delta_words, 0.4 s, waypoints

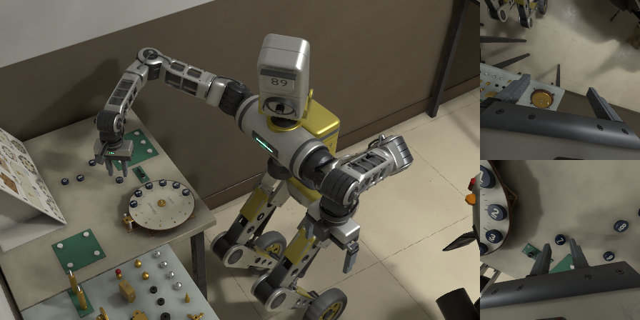R -373 1428 1382, 0 100 -1, -100 0 7, 35. L 206 1135 859, 0 100 0, 62 0 -78, 110. Base. Camera 1469, 1 70 71, 100 -1 0

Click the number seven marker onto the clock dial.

R left 1 down 27 near 1 tipaway 1 ccw 1 L right 0
